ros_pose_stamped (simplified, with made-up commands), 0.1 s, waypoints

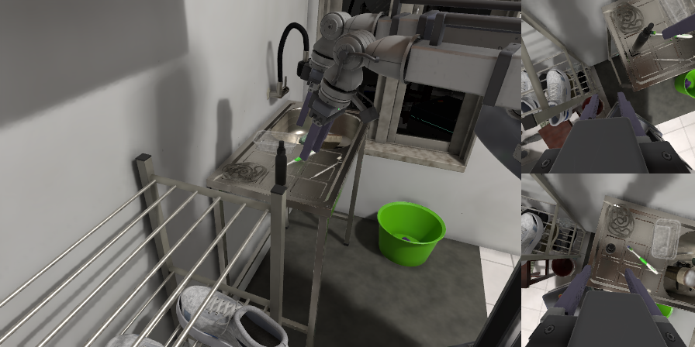R 407 -535 1006, 25 -12 -96, -43 -90 0, 64. L 448 -341 1009, 19 -24 -95, -79 -62 0, 36. Camera 690 312 1387, -16 -83 -54, -98 20 -1
right_pose: {position: {x: 0.4066, y: -0.5354, z: 1.0064}, orientation: {x: 0.966, y: -0.218, z: 0.137, w: 0.029}}
right_gripper: {position: 0.0640}
left_pose: {position: {x: 0.4484, y: -0.3407, z: 1.0091}, orientation: {x: 0.889, y: -0.431, z: 0.142, w: 0.069}}
left_gripper: {position: 0.0357}

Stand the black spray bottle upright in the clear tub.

right_pose: {position: {x: 0.4066, y: -0.5354, z: 0.9664}, orientation: {x: 0.967, y: -0.212, z: 0.140, w: 0.033}}
left_pose: {position: {x: 0.4485, y: -0.3407, z: 0.9691}, orientation: {x: 0.888, y: -0.430, z: 0.148, w: 0.069}}
